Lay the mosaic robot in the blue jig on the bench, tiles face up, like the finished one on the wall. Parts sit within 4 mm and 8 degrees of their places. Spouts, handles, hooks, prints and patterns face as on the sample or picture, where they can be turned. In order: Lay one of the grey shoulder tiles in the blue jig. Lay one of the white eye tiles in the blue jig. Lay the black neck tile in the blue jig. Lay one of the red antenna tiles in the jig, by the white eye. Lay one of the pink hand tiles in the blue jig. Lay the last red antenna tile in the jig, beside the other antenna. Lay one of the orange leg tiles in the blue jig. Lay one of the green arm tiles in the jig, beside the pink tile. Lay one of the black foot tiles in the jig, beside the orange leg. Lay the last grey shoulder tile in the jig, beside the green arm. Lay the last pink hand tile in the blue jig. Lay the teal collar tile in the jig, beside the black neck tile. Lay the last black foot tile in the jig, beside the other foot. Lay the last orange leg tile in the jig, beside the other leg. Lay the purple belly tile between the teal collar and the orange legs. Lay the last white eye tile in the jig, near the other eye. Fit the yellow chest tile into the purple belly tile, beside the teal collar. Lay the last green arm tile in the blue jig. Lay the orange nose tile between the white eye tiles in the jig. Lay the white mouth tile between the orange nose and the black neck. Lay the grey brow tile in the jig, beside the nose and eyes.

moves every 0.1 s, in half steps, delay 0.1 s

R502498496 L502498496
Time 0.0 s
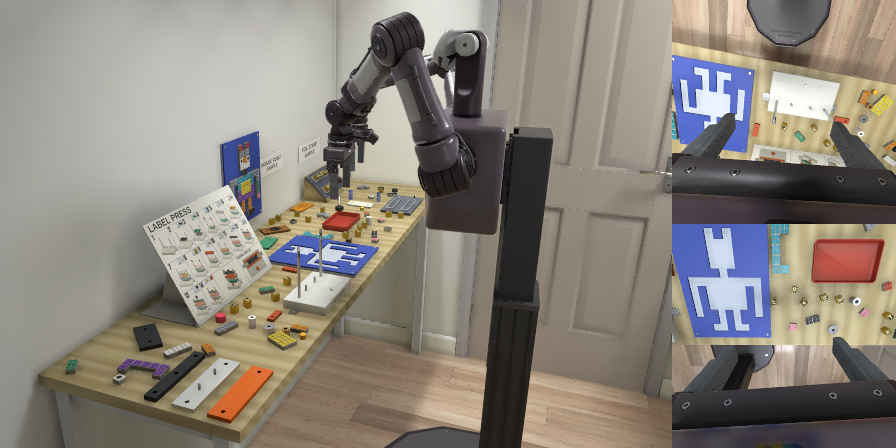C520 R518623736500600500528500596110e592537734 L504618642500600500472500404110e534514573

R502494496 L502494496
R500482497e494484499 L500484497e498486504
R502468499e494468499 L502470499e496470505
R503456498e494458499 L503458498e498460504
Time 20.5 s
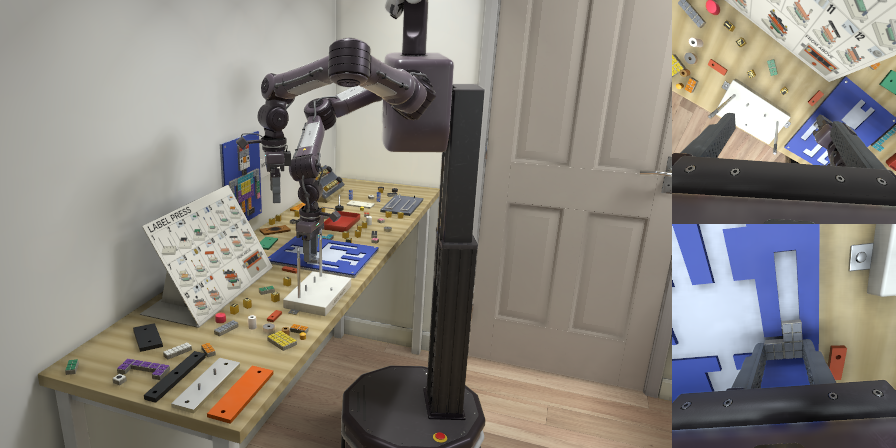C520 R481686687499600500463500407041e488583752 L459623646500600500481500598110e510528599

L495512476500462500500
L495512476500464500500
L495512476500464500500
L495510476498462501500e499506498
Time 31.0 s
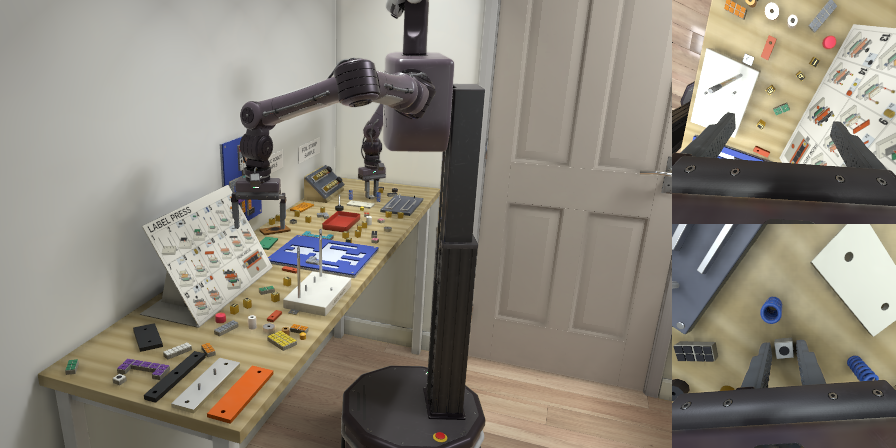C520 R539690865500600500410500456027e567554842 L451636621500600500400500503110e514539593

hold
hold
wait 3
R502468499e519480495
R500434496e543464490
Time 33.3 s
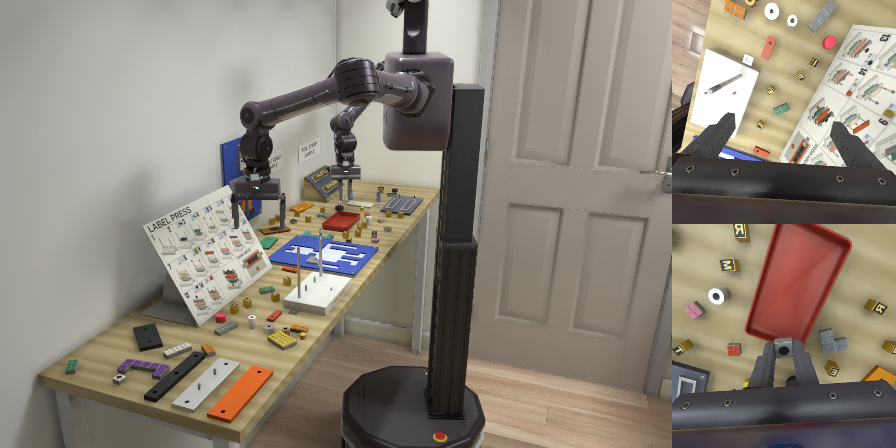C520 R507671791500600500400500495020e545561841 L451636621500600500400500503110e514538593

R460500400500516500500
R458502400500516500500e384540454
R460502400500516500500e386536441
R460502400500518500500e392532430
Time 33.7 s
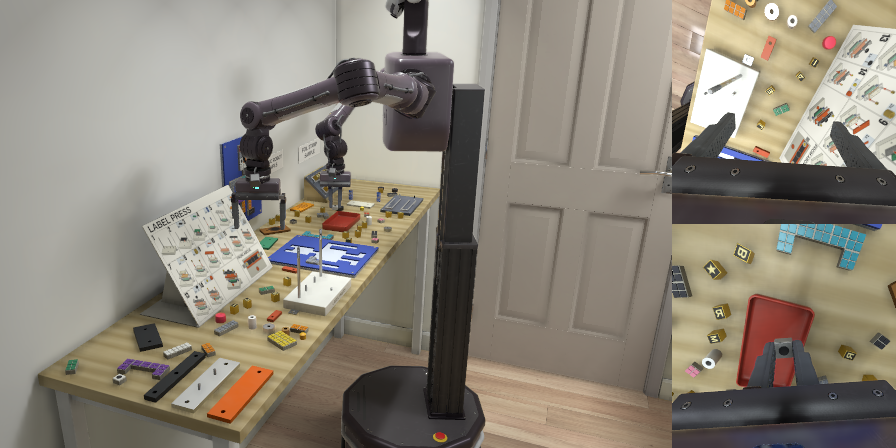C520 R499672771500600500400500505020e527568835 L451637621500600500400500503110e514539593

R462502399500518500500e400526422
R461502402500516500500e411522416
R461500402500516500500
R461502402500516500500
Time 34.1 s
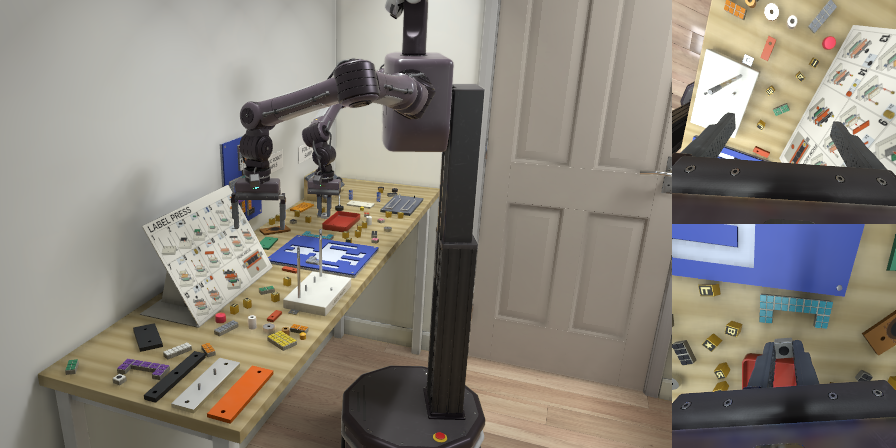C520 R489673749500600500402500518020e505574818 L451637620500600500400500503110e514539592

R461504403498516501500
R466506410498514501500
R470512420500512500500
R471518430501512502500
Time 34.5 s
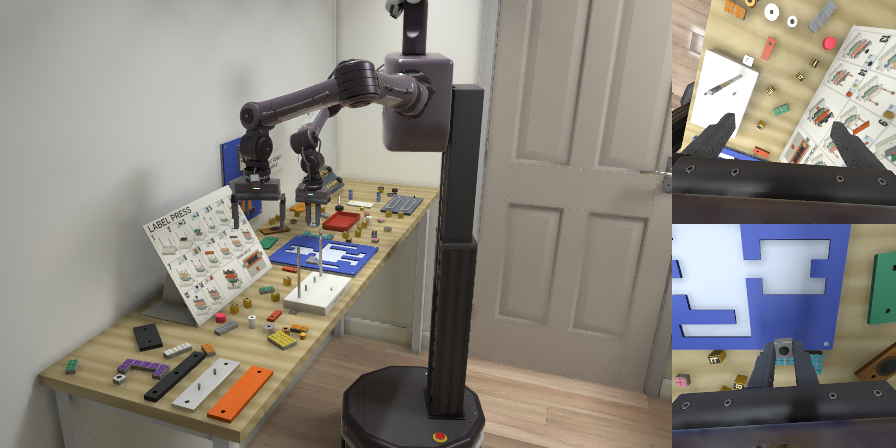C520 R481674728501600500404500529020e493580799 L451637620500600500400500503110e514539592

R476524443499510503500
R483528455498508501500
R490532474e496512461
R496534489
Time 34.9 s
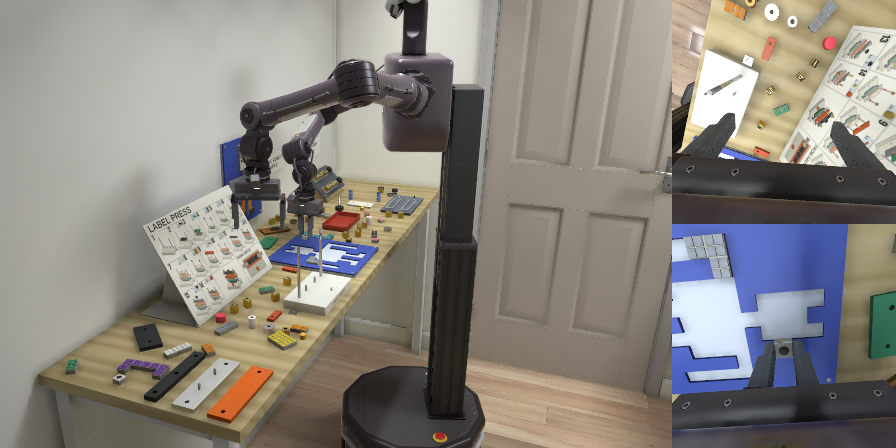C520 R476680716501600500407500536020e490584784 L451637620500600500400500503110e514539592

R499530498
R501522502
R503510501
hold
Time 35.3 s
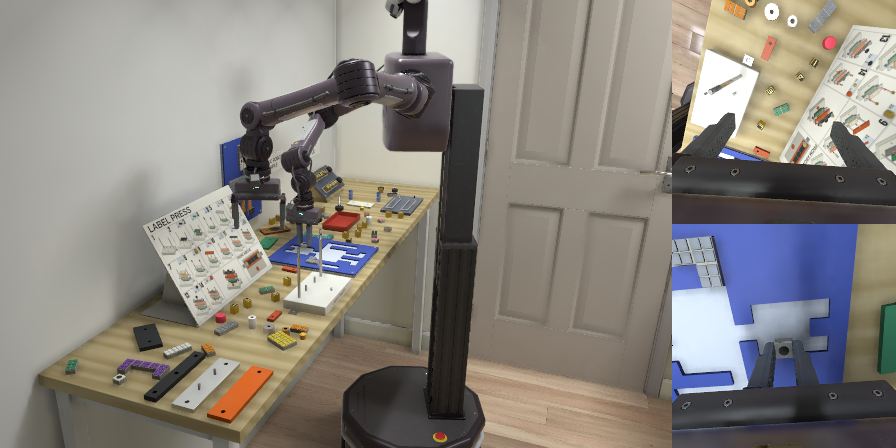C520 R475686715500600500407500536020e490587781 L451637620500600500400500503110e514539592

hold
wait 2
R501498504
R502498506
hold
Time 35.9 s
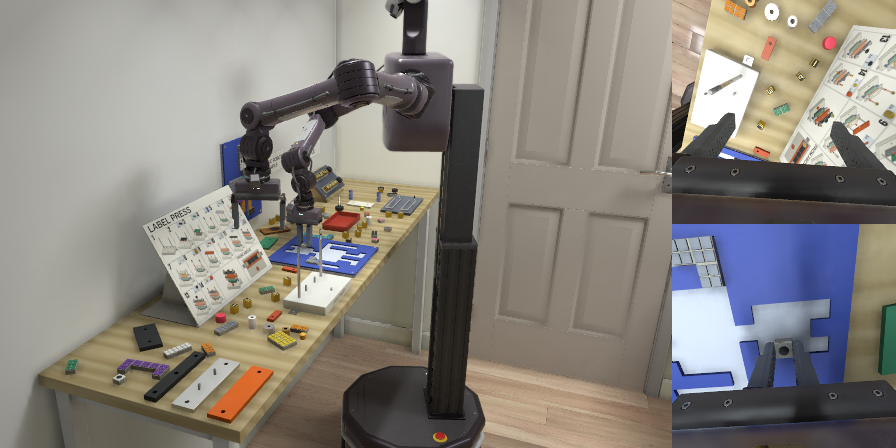C520 R475686715500600500407500536020e490587781 L451637620500600500400500503110e514539592

hold
hold
R503504503500502500500
R501508504
R501508504
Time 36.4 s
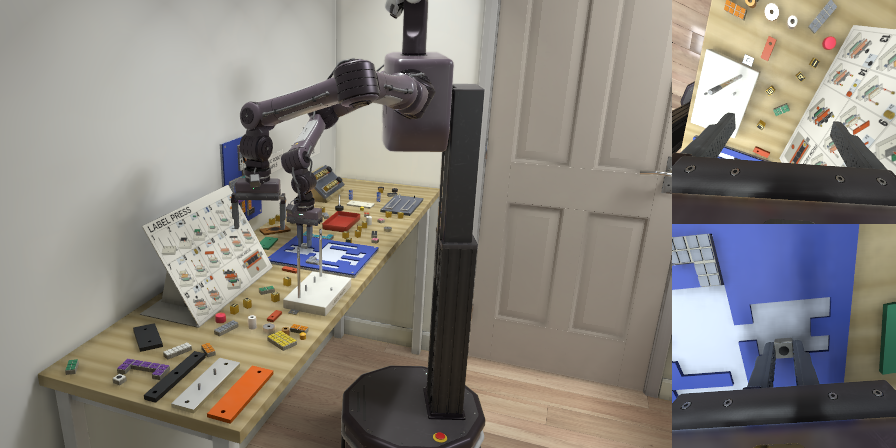C520 R475687715500600500407500537020e490587781 L451637620500600500400500503110e514539592

R504504505
R504502505
hold
hold
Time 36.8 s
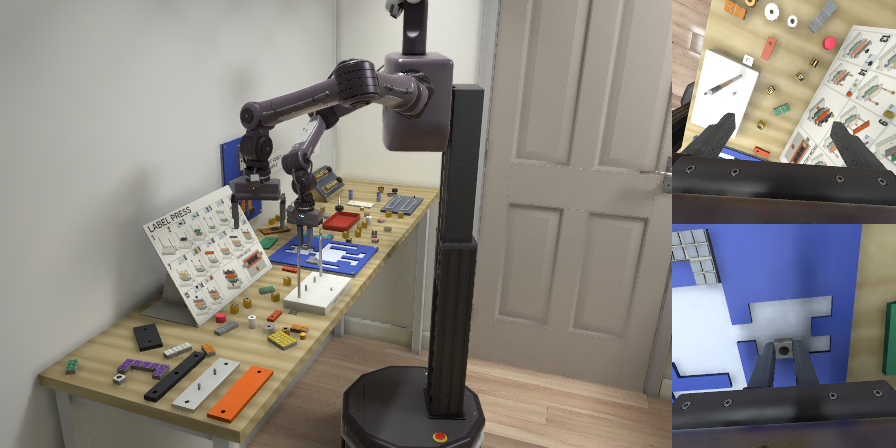C520 R475688716500600500407500537020e491587781 L451637620500600500400500503110e514539592

R501500502501500502510
R501500502501500502506
hold
hold
hold
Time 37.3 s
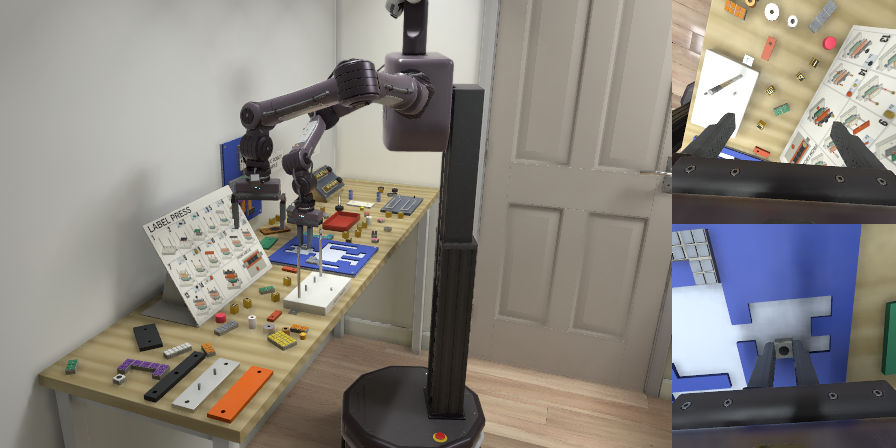C520 R475688716500600500407499537020e491587781 L451637620500600500400500503110e514539592

hold
R503486501
R503462503
R499448520500502500500
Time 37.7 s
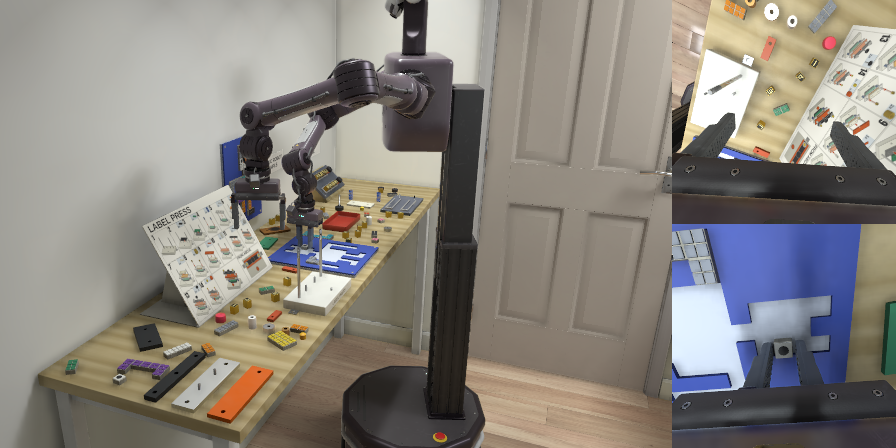C520 R475687716500600500407499537026e491587781 L451637620500600500400500503110e514539592

R492450552500508500500
R485458578500510500503
R484472594499512498500e516470575
R482484599499512498500e522470575
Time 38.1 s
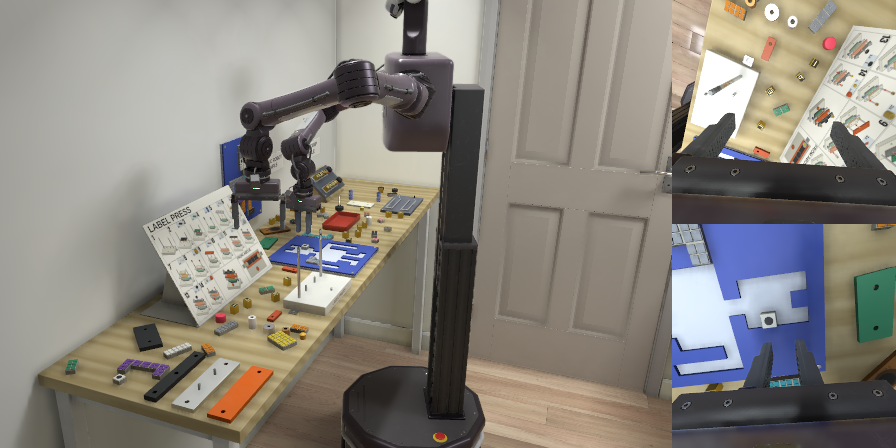C520 R473676728500600500409499542026e492580797 L451637620500600500400500503110e514539592

R480494600500512500500
R480498600500514500500
R483498601500514500500
R481500601500512500500
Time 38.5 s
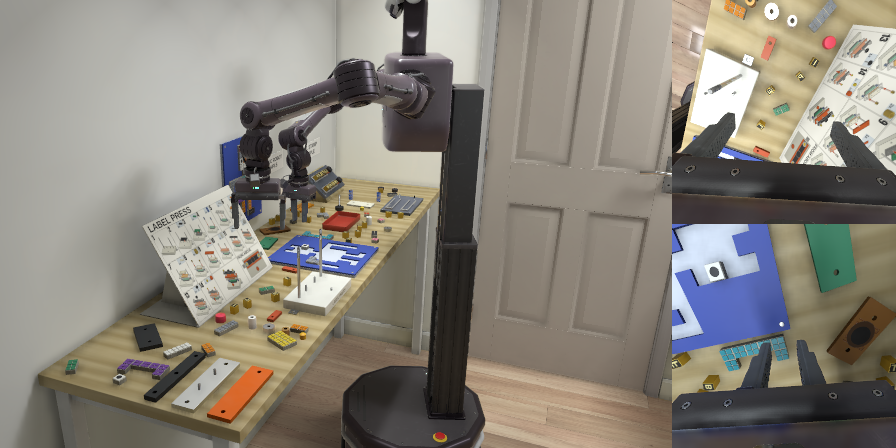C520 R468675750500600500414500551029e500576812 L451637620500600500400500503110e514539592

R481502601500512500500
R482508599500514500500
R482516594500512500500e526488529
R482524584501510502500
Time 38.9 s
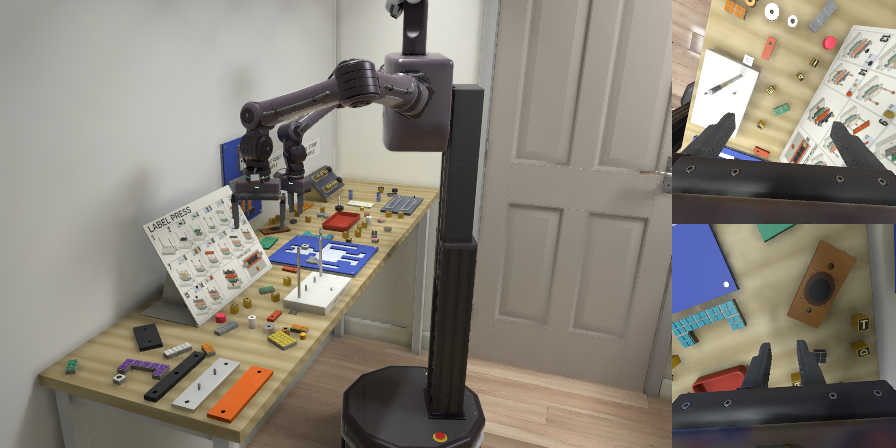C520 R464675769500600500419500558029e507574820 L451637620500600500400500503110e514539592

R487528567501510502500
R495524544
R498510518500502500500
hold
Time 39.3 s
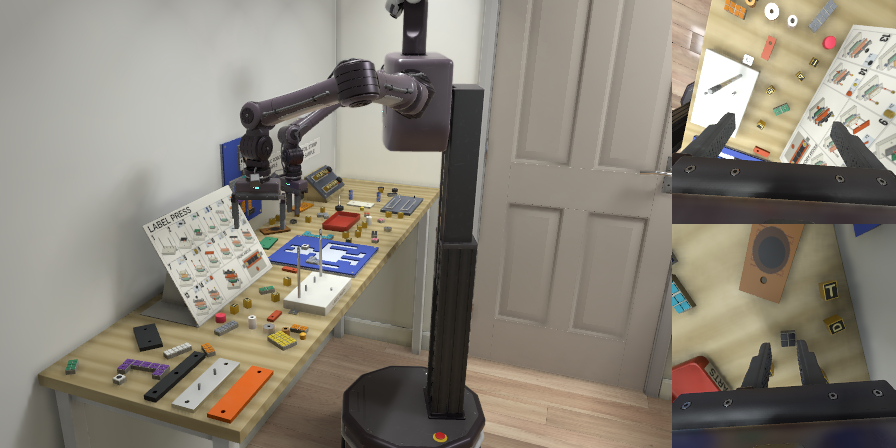C520 R461681784500600500423500564029e511573824 L451637621500600500400500503110e514539592

hold
hold
hold
hold
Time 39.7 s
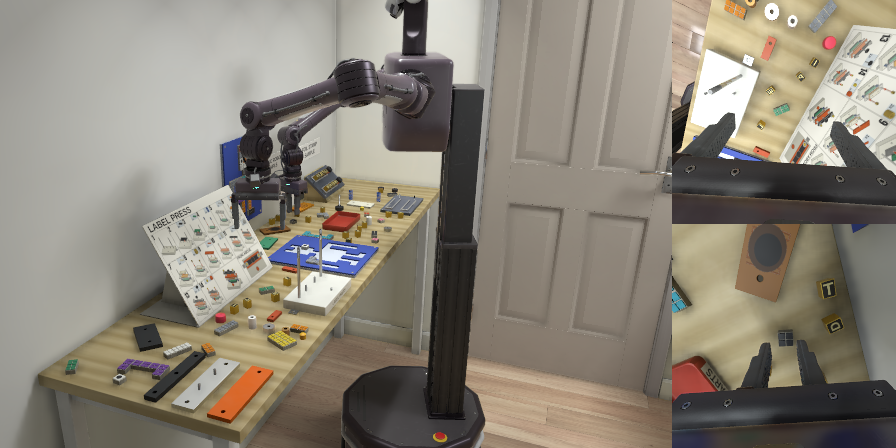C520 R461681784500600500423500564029e511573824 L451637620500600500400500503110e514539592

hold
R502500499
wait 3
R501512504500502500500
R503526507500504500500
R504528505
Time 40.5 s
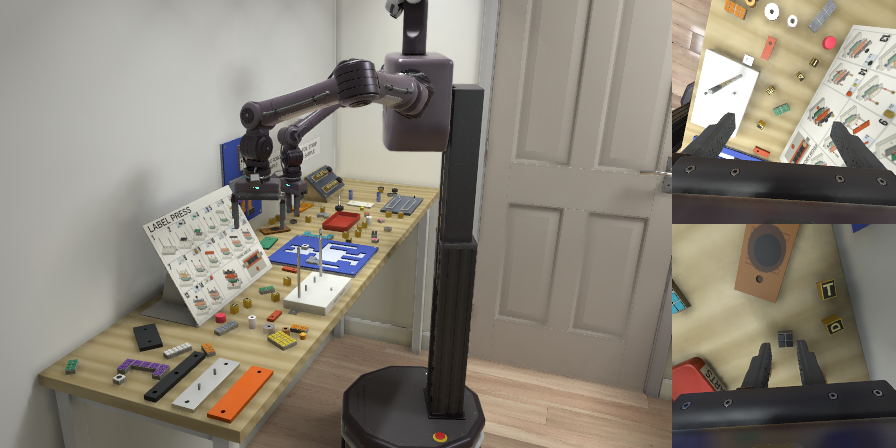C520 R460683785500600500423500564029e511574823 L451636620500600500400500503110e514539592

R501524504
R503520501
R503516501
hold
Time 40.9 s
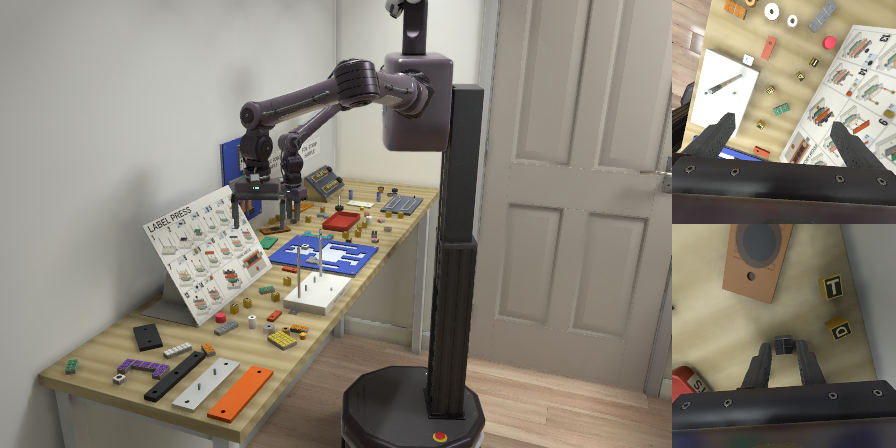C520 R461689785500600500424500565029e510577822 L451637621500600500400500503110e514539592

hold
R502498499500500500483
hold
hold
hold
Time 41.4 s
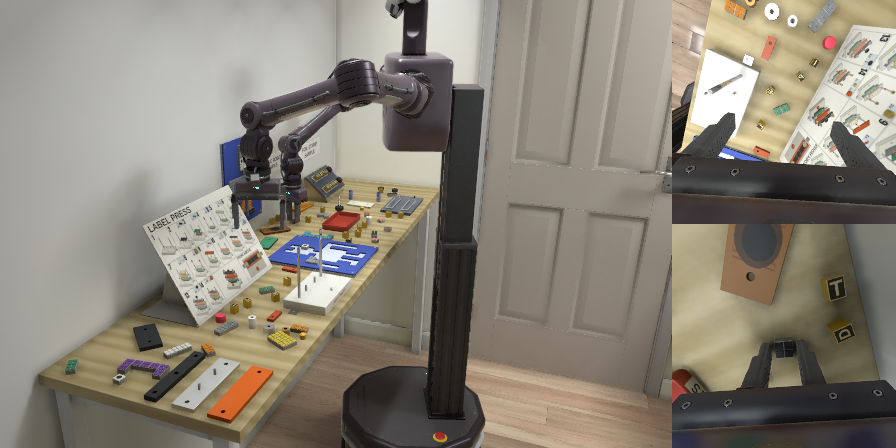C520 R461690785500600500424500565029e510577821 L451637620500600500400500503110e514539592

hold
hold
hold
hold
R503468501
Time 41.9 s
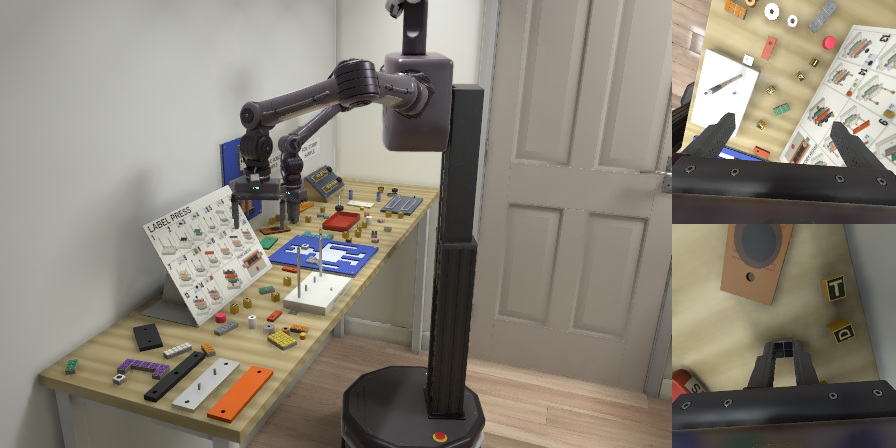C520 R461690785500600500424500565020e510577821 L451637620500600500400500503110e514539592

R503438497
R510430470500496500500
R522440438500492500500e485480495
R526458417500490500500e473492480
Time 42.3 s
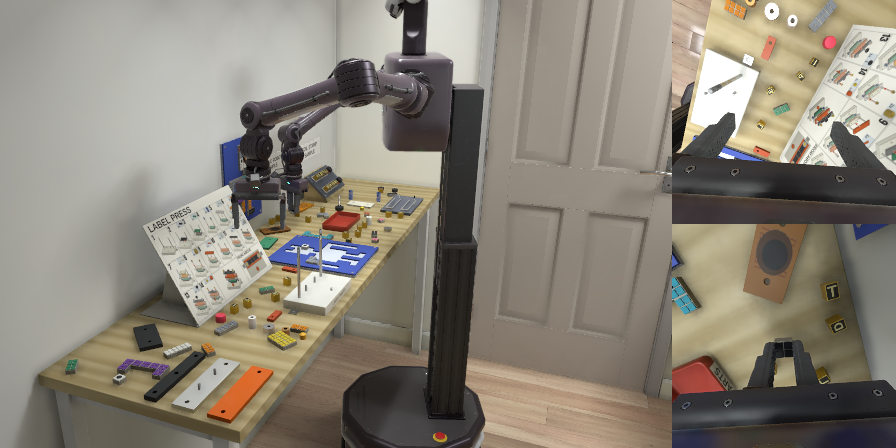C520 R462678781500600500423500564020e511573824 L451636621500600500400500503110e514539592

R530476403500488500500e464504467
R531488396500488500500
R531494396500488500500
R534498397499486498500
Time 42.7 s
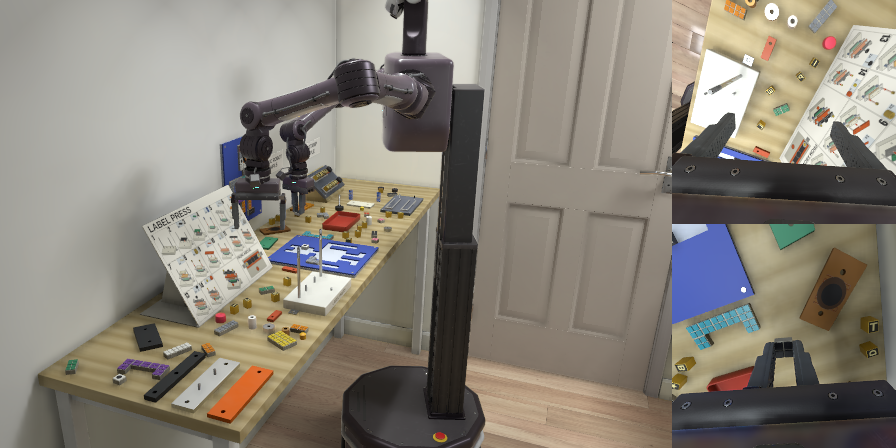C520 R468673759500600500418500557020e505573818 L451637620500600500400500503110e514539592

R534500397500486500500
R534500397500488500500
R533498400500488500500e457510420
R532500403500488500500e455494414
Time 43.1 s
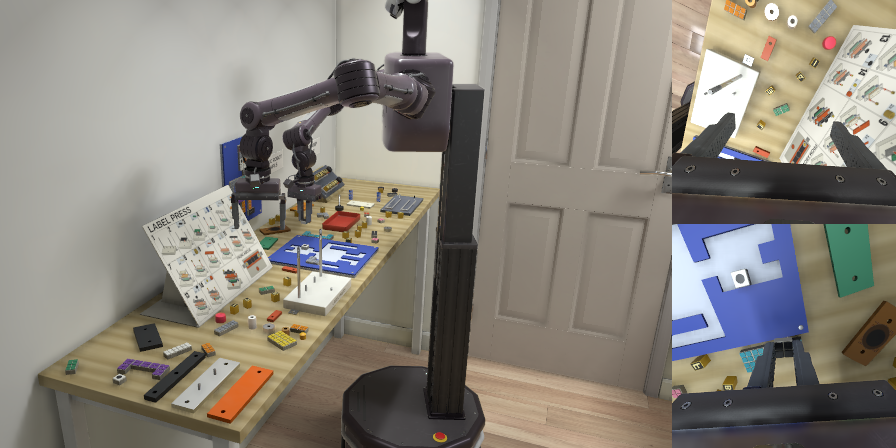C520 R475673736500600500412500548020e496579804 L451637620500600500400500503110e514539592

R529504408500488500500e463498413
R526512417500490500500e477510421
R524518429498492501500
R520524441498492501500
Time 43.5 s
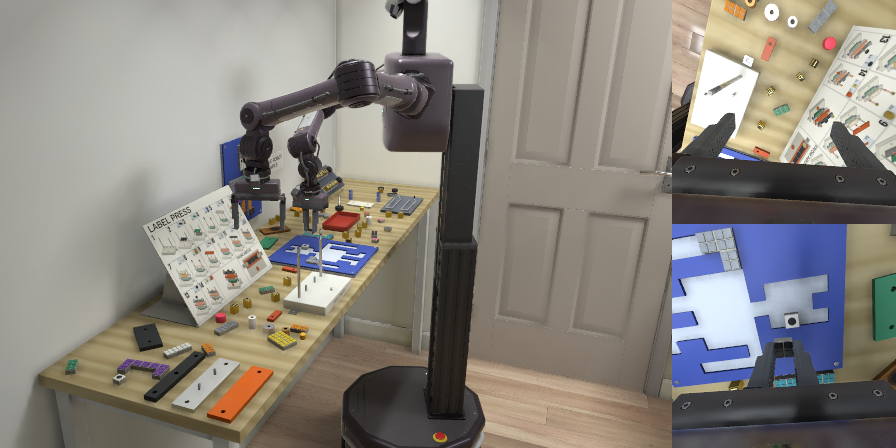C520 R481676714500600501408500540020e488580782 L451637620500600500400500503110e514539592

R516528453500494500500
R510532470500496500500
R506534487
R503528497
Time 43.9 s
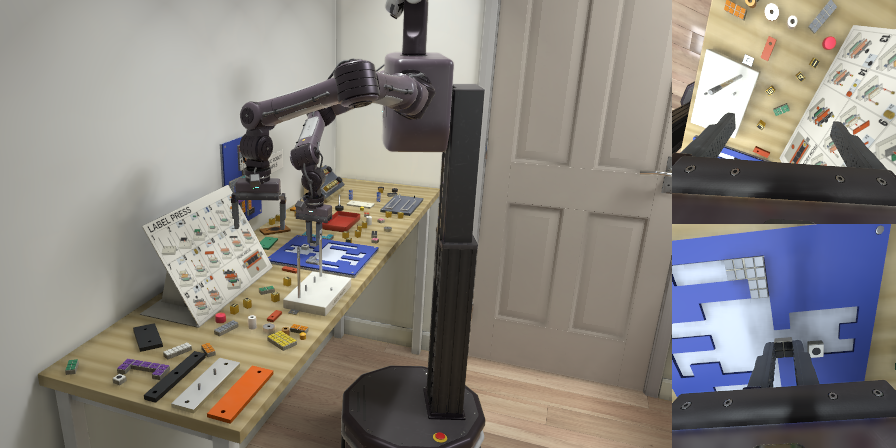C520 R483682707500600501407500537020e488584775 L451637620500600500400500503110e514539592

R503522501
hold
hold
R503498501
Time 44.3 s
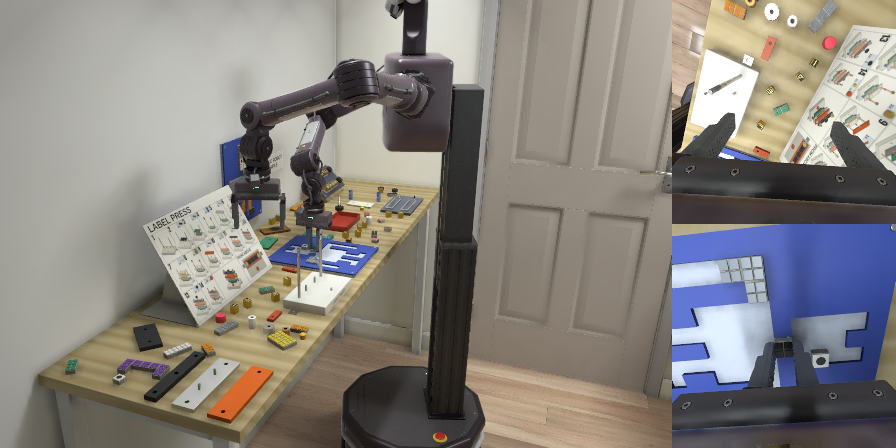C520 R483686706500600501407500537020e489586773 L451637620500600500400500503110e514539592

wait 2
R503504503
R503508503
R501508504
R501504502
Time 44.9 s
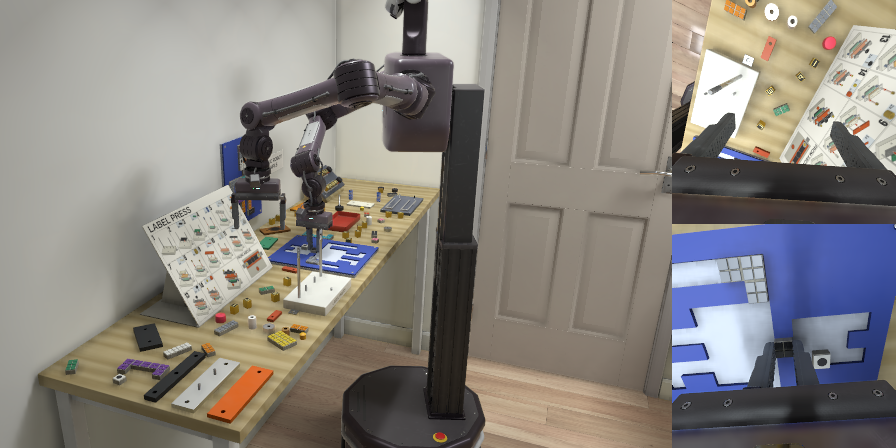C520 R484687706500600501407500537020e489587773 L451637620500600500400500503110e514539592

R503502501
hold
hold
R503500501498498501510
R503500501498498501506
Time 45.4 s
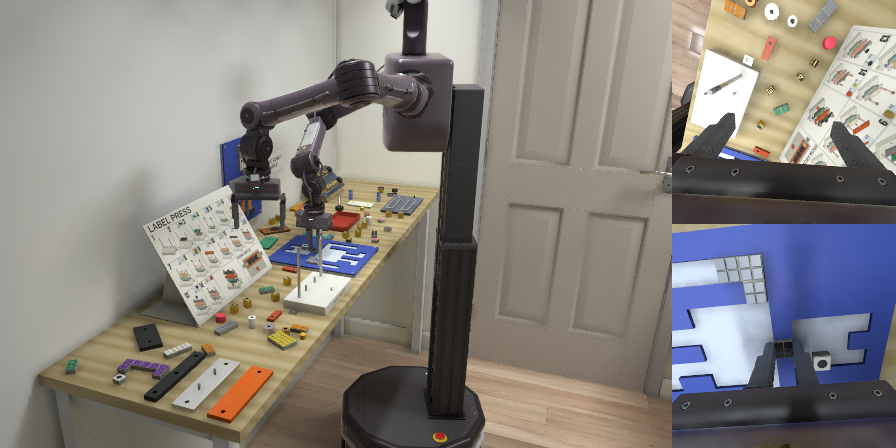C520 R483688707500600501407500537020e489587773 L451637620500600500400500503110e514539592

R503500501500500500500
hold
hold
hold
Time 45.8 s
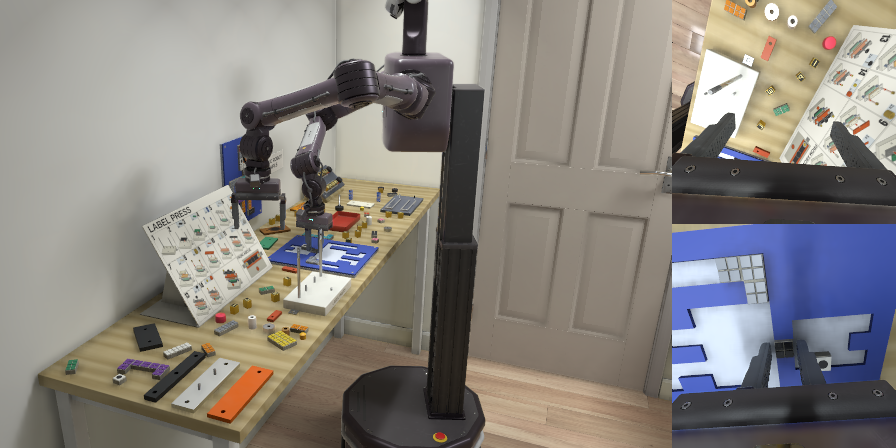C520 R484688706500600500407500536030e489587773 L451637620500600500400500503110e514539592

R501486504
R501464504
R510448520500498500500
R525448550500496500500
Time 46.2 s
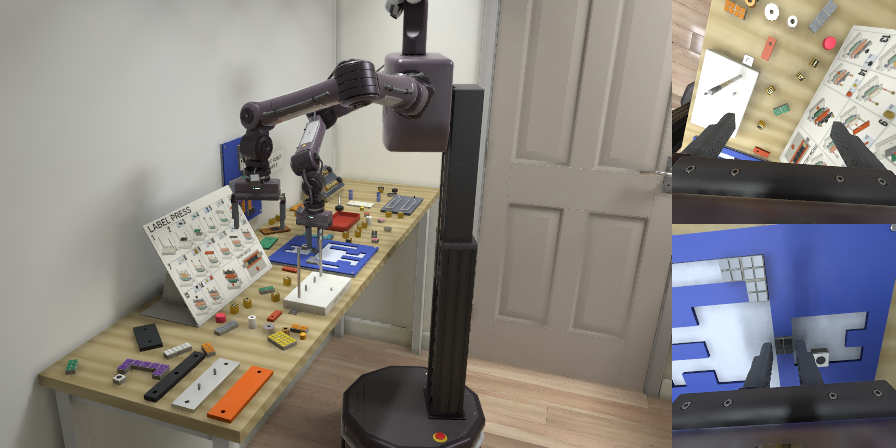C520 R484684707500600500407500536026e489586774 L451637620500600500400500503110e514539592

R538458578500494500503e504470578
R544472594500492500500
R548486597500490500500
R548496599500490500500
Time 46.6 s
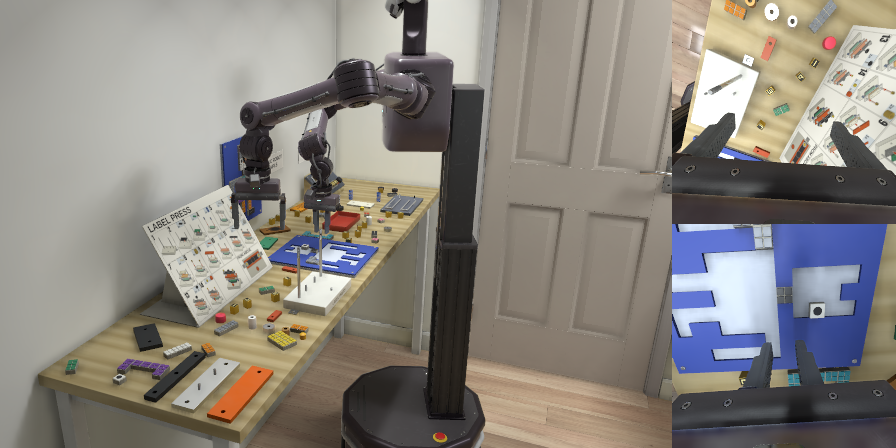C520 R492675724500600500405500531027e492579796 L451637620500600500400500503110e514539592

R549498597500490500500
R549500597500490500500e551478590
R548500597500490500500e559472589
R548500599500492500500
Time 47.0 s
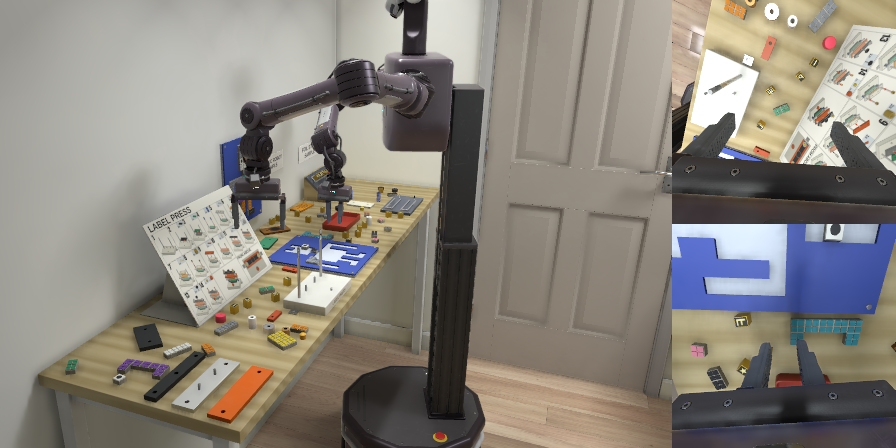C520 R502675746499600500403499523029e504575817 L451637620500600500400500503110e514539592

R548500599499492498500
R548500599500490500500
R548498599500490500500
R548500599500490500500
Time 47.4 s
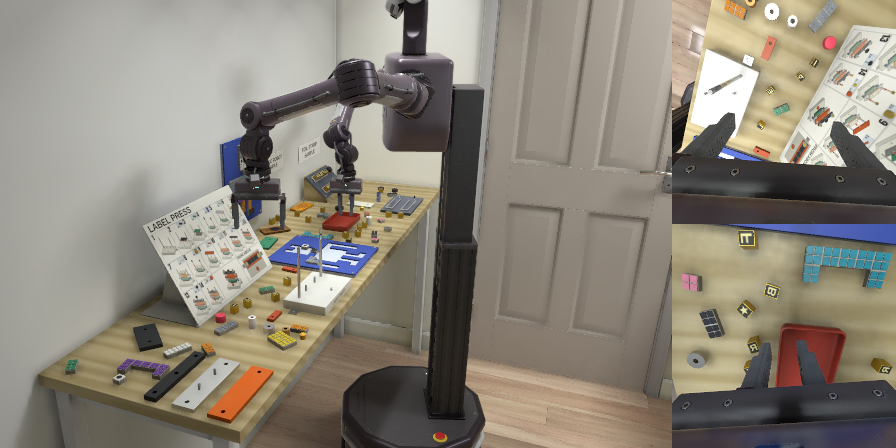C520 R513675767500600500401500517029e527567835 L451636621500600500400500503110e514539592

R548500597500490500500
R548502597500490500500
R548508597500490500500
R547516596500492500500
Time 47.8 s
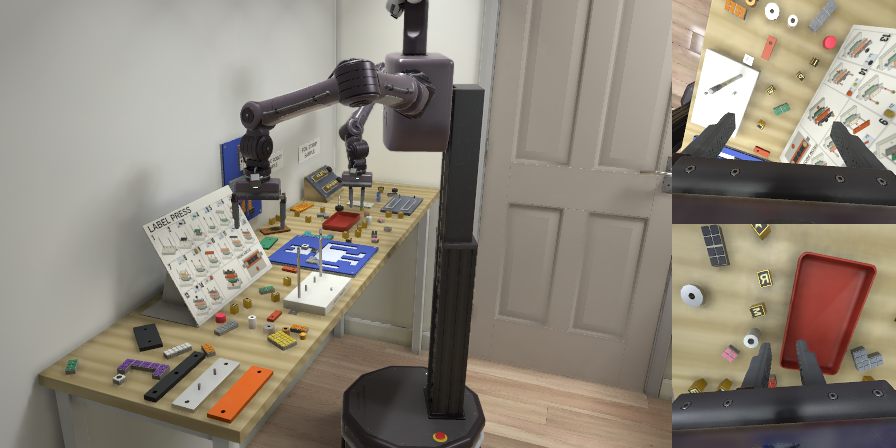C520 R523675789500600499400500509029e556558842 L451636621500600500400500503110e514539593

R541524585502492499500
R534530566502492499500
R521524543
R509510518501498502500
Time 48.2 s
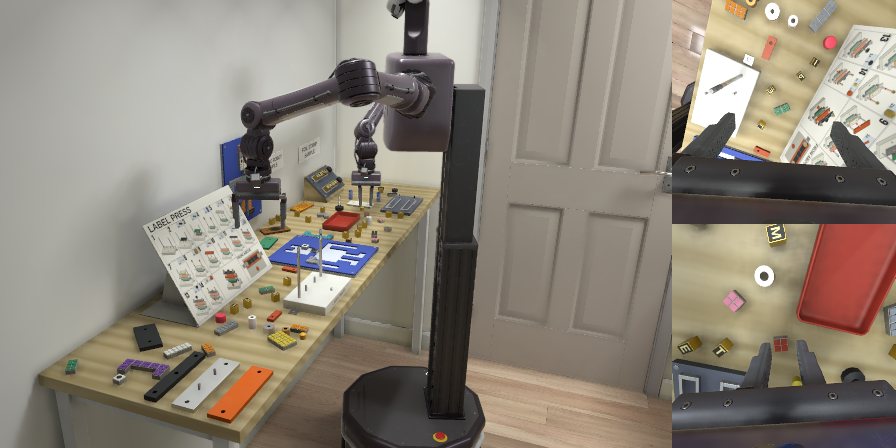C520 R530680805500600500400501504029e566554842 L451636621500600500400500503110e514539593

hold
hold
hold
hold
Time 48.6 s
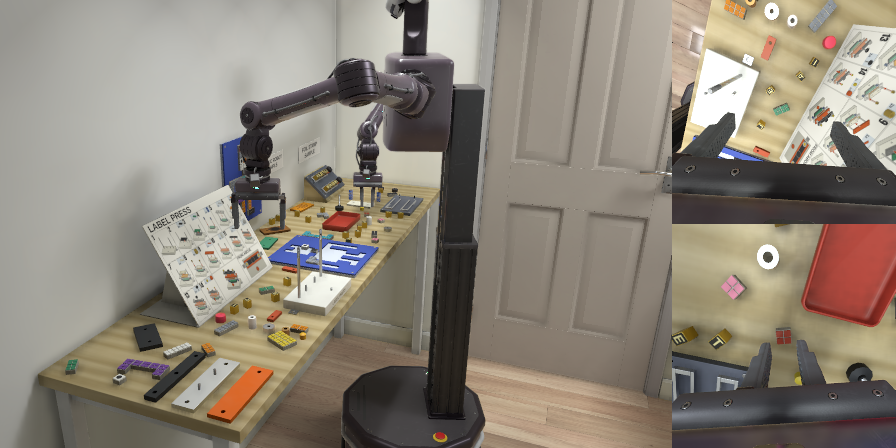C520 R531681807500600500400500503029e567553842 L451636621500600500400500503110e514539593

R502514499
R502528499
R500530500
R502526499
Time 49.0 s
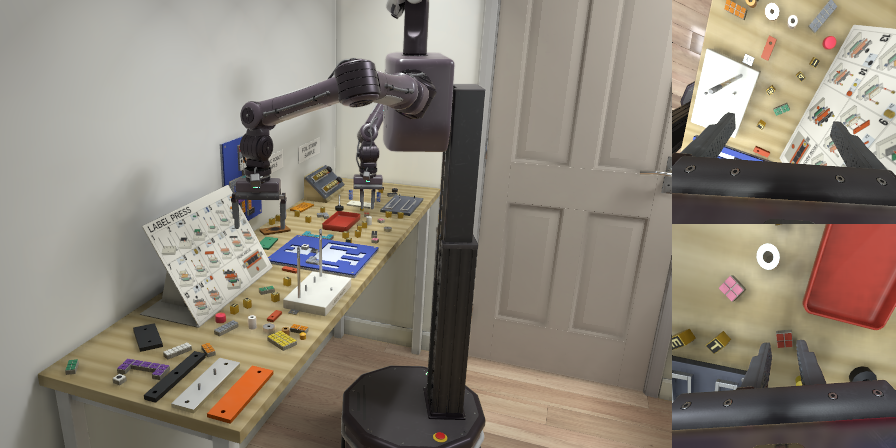C520 R531684807500600500400500503029e564555842 L451636621500600500400500503110e514539593

R504520499
R502514499
R502508499
hold
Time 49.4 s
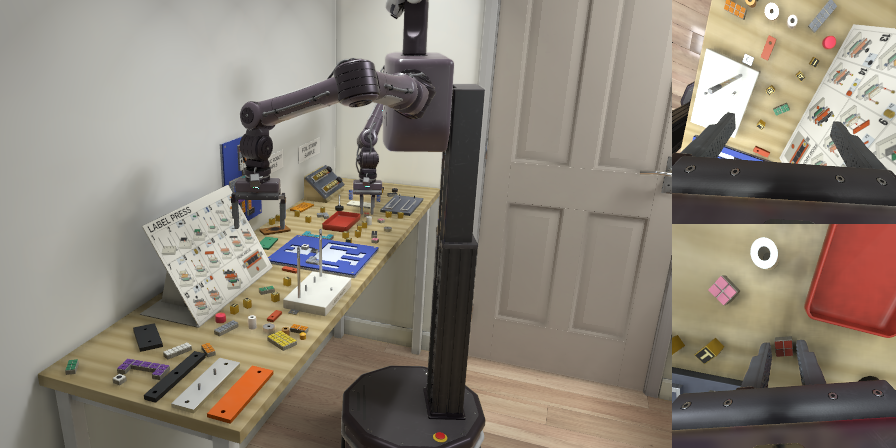C520 R531689807500600500400500503029e559557842 L451636621500600500400500503110e514539593

hold
R502498499500500500483
hold
hold
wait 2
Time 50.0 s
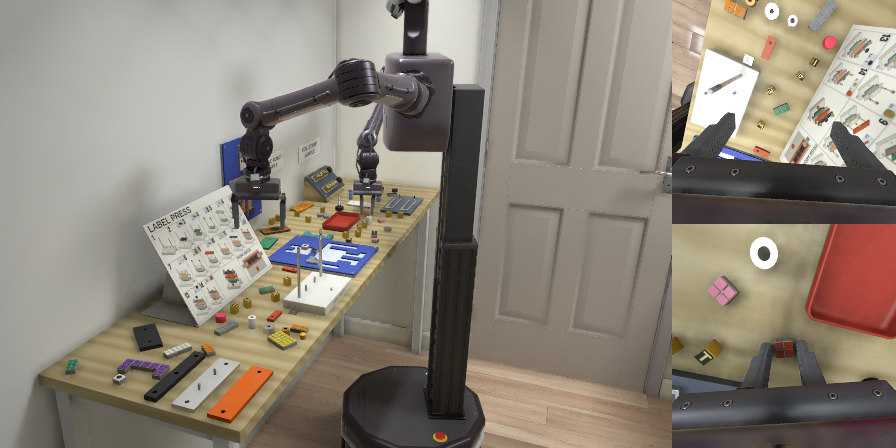C520 R531690807500600500400500503028e558558842 L451636621500600500400500503110e514539593

hold
hold
hold
R502468499
R499438496500502500500
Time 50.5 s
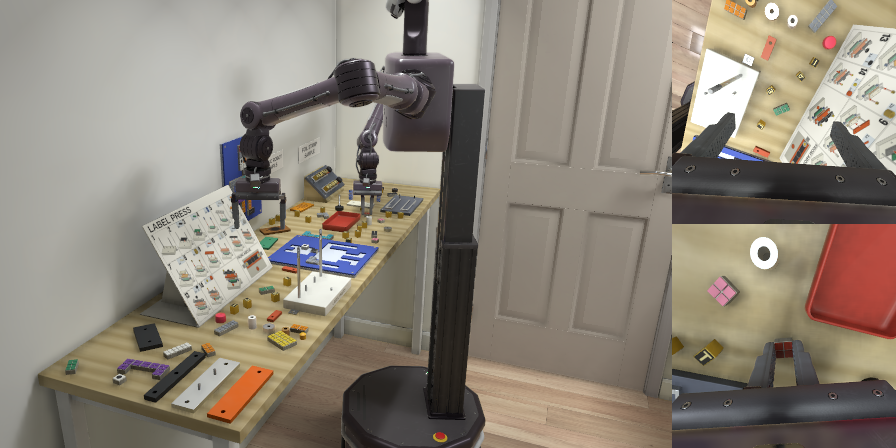C520 R531689807500600500400500503020e558558842 L451636621500600500400500503110e514539593

R482432475500504500500
R463440448500506500500
R447458428500508500500
R438476416500508500500
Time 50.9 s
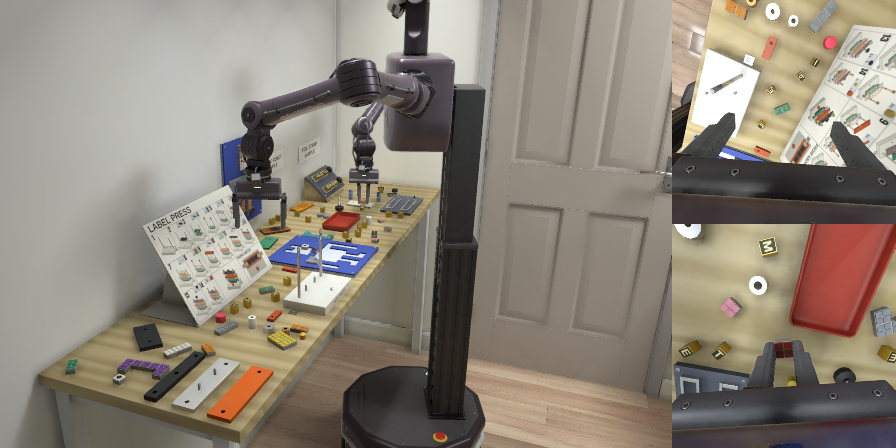C520 R524674797499600500400500508020e561556842 L451636621500600500400500503110e514539593

R433488412500510500500
R434496411500510500500
R436498411500510500500
R439498412500510500500
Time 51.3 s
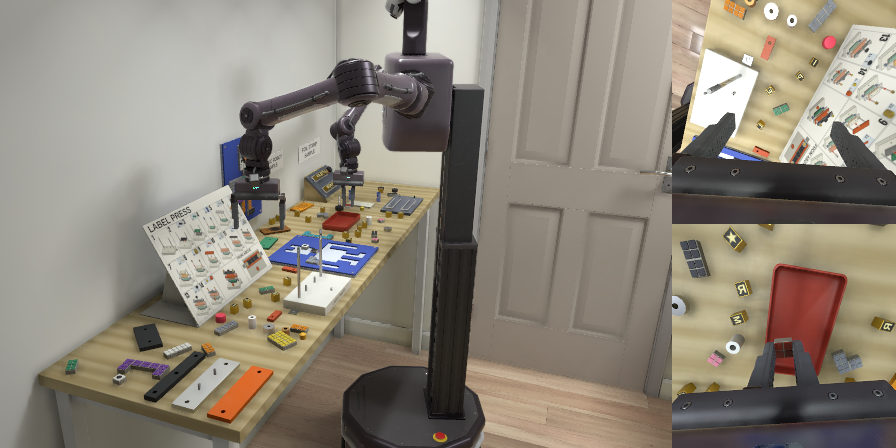C520 R510673780500600500401500514020e540564840 L451637621500600500400500503110e514539593

R438498410500510500500
R436500411500510500500
R436500411500510500500
R434498411500510500500e412520420
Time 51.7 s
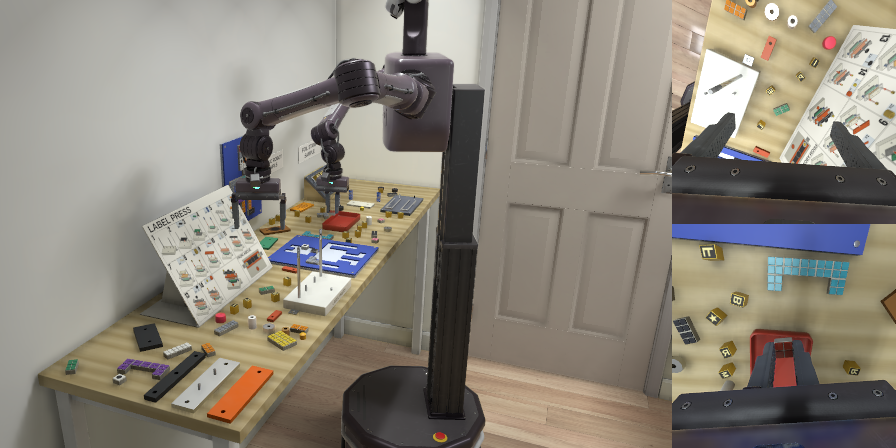C520 R496673760500600500402500521020e515572828 L451636620500600500400500503110e514539592

R437498413500510500500e421514416
R437498413499510503500e436516415
R440502416499510503500e447516415
R442504419500510500500
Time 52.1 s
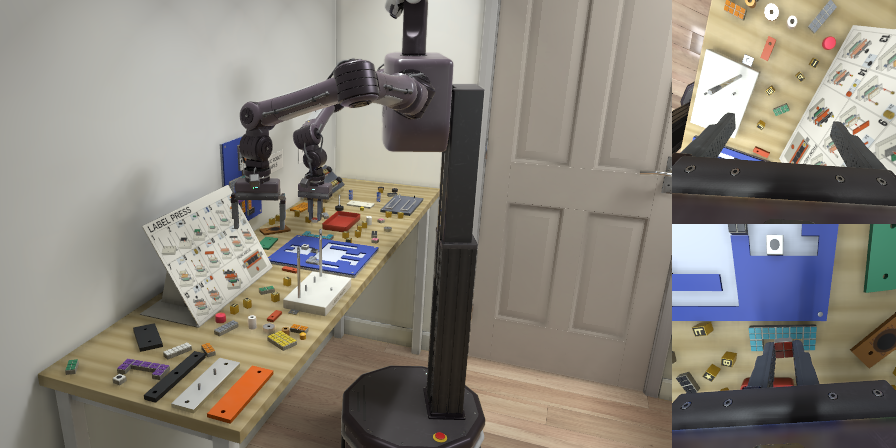C520 R481673740500600500404500529020e498576809 L451637620500600500400500503110e514539592

R447510428500508500500
R453516439498506501500
R462524450498506501500
R469528458
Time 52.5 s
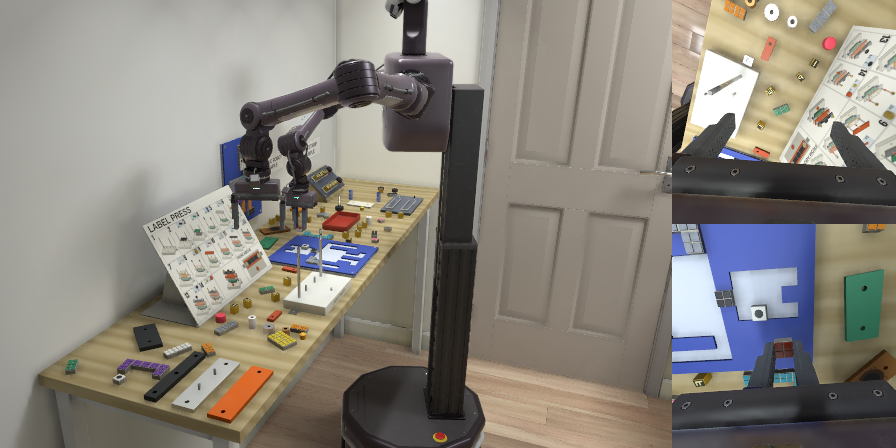C520 R470676724500600500406500535020e490580792 L451637620500600500400500503110e514539592

R482532475501502502500
R492534490501502502500
R497530497
R501522502
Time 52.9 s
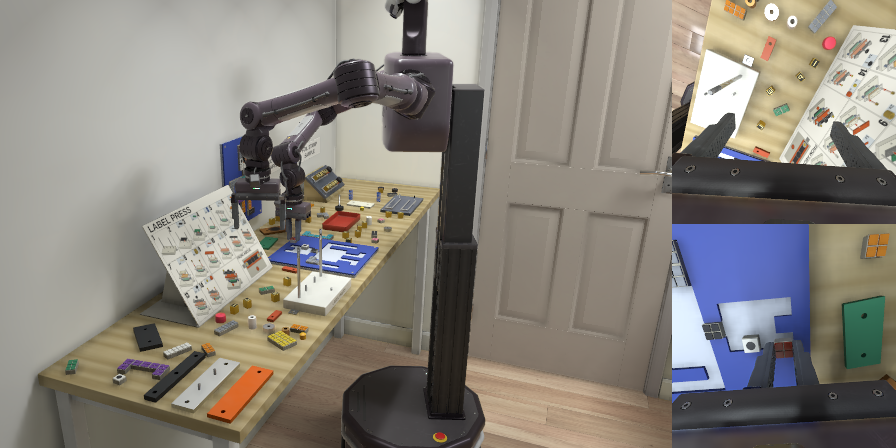C520 R465684719500600501407500536020e489584783 L451637620500600500400500503110e514539592

R503512503
hold
hold
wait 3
R501496504
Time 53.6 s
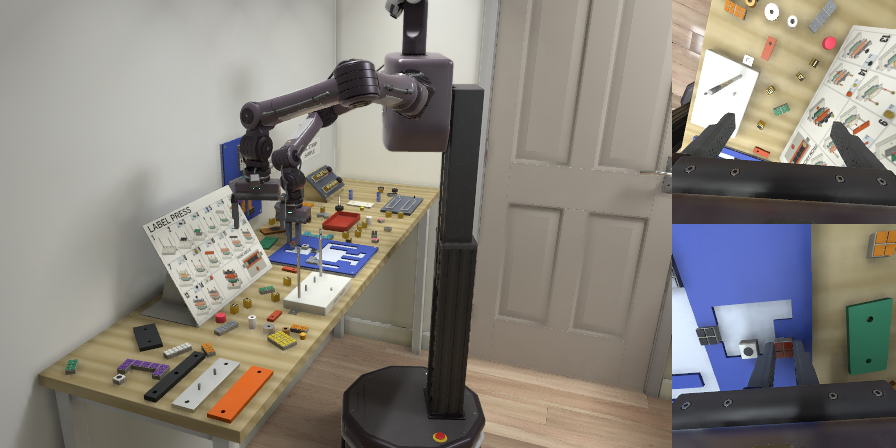C520 R466686719500600500407500536020e490585782 L451637620500600500400500503110e514539592

hold
hold
hold
R503504501
R501510502
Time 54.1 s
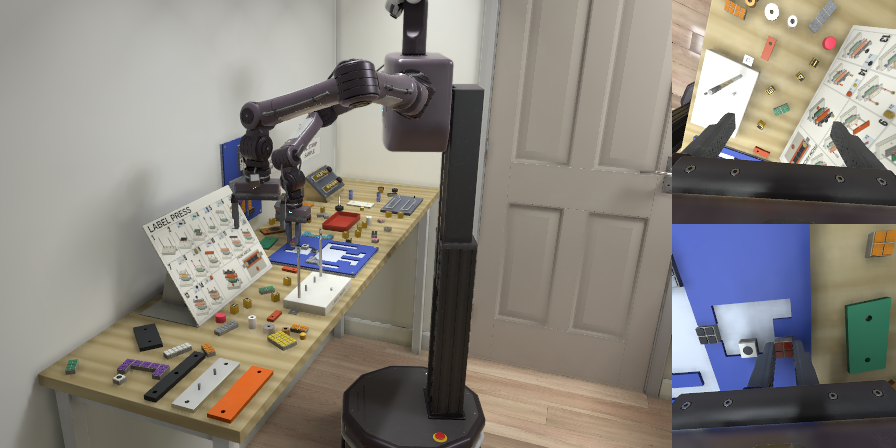C520 R465686719500600500407500536020e490585782 L451637620500600500400500503110e514539592

R501508502
R501504502
R501502504
hold
